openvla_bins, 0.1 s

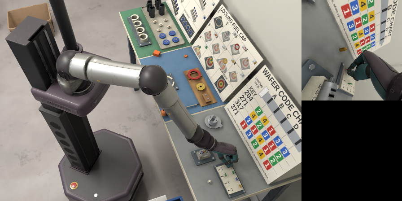R 345 277 1320, 31 89 34, 95 -32 -2, 0, tips 15 39 124, 17 51 125, 7 43 70, -9 40 62, -21 39 57. Base. Camera 1275, -3 -58 -81

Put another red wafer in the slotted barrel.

128 126 125 128 128 128 0 128 128 128 128 128 128 128 128 128 128 128 128 128 128 128 128 128 128
